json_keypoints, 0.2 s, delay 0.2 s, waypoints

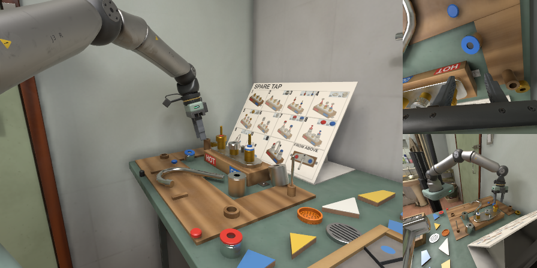R 730 115 92, 8 -19 -98, 67 74 -9, 51. Base. Camera 76 -345 285, 80 56 -23, 56 -82 -4
{"arm": {"points": [720.1, 137.9, 209.1, 706.7, 88.5, 95.0, 753.8, 140.8, 88.7]}, "base": [0.0, 0.0, 0.000]}

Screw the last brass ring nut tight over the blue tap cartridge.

{"arm": {"points": [765.2, 119.7, 204.1, 794.2, 94.0, 85.1, 811.5, 161.7, 95.7]}, "base": [-0.3, -0.5, 0.000]}
